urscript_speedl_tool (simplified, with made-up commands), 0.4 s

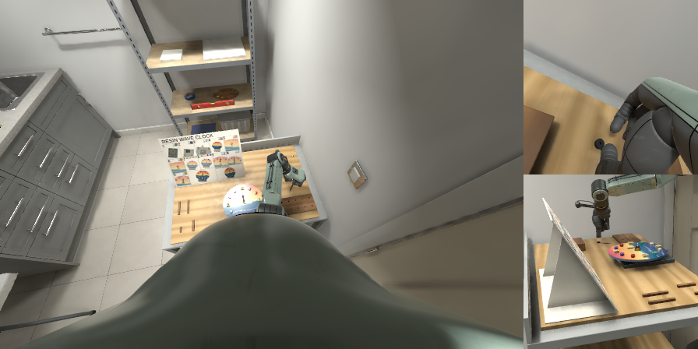R 191 927 529, 0 100 0, 100 0 -8, 9, tips 22 36 128, 23 76 131, 8 52 89, -13 48 80. Base. Camera 968, 0 85 53, 100 0 0

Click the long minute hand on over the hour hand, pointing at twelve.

speedl(in_tool([0.004, 0.008, 0.001, 0.00, 0.01, 0.07]), a=5)
rq_move(235)
set_thumb([0.000, 0.000, 0.000])
set_index([0.000, 0.000, 0.000])
set_middle([0.000, 0.000, 0.000])
set_ring([0.000, 0.000, 0.000])
set_base([0.000, 0.000, 0.000])
